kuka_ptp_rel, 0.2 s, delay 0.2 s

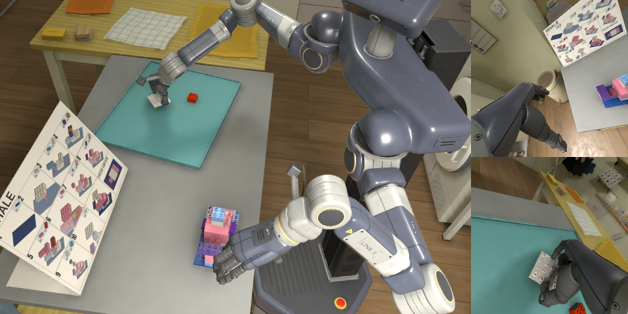R joints 47 91 -114 74 59 -72 104, 576 -404 32, -1 0 -100, 42 -91 -1, 35, tips 16 13 111, 15 82 113, 6 44 70, -10 41 62, -21 40 56. L joints 89 81 -48 108 85 -97 13, 391 404 281, 0 0 -100, -100 0 0, 96, tips 15 12 123, 21 -106 124, 4 -106 125, -13 -107 122, -28 -104 102. Torso joints 544. Base. Camera 508 794 1034, -13 -66 -74, -99 13 5

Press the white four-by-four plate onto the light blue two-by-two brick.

R: PTP_REL {A1 -1.02, A2 1.78, A3 1.32, A4 5.90, A5 -0.05, A6 -2.61, A7 2.29}
R: GRIP(20.1)
R: SET_thumb({thumb_x -0.2, thumb_y 2.2, thumb_z -0.8})
R: SET_index({index_x 0.0, index_y -2.2, index_z -1.2})
R: SET_middle({middle_x 0.0, middle_y 0.0, middle_z -1.1})
R: SET_ring({ring_x 0.0, ring_y 1.1, ring_z -1.0})
L: PTP_REL {A1 0.13, A2 -0.40, A3 -0.30, A4 0.24, A5 -0.30, A6 0.21, A7 -0.10}
SET_torso({t1 2.6})
